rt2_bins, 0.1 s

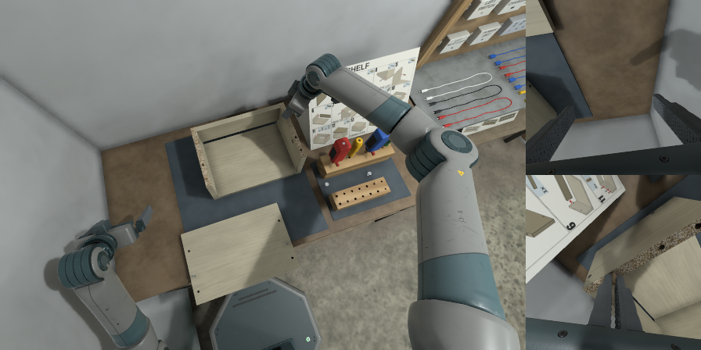R 767 -326 1027, 22 22 -95, -70 71 0, 6. L 572 257 1037, 57 0 -82, 0 100 0, 128. Base. Camera 301 -81 1810, 33 -11 -94, -32 -95 0

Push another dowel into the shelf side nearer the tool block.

0 128 128 128 128 128 128 255 128 128 128 128 128 128 0 128 128 128
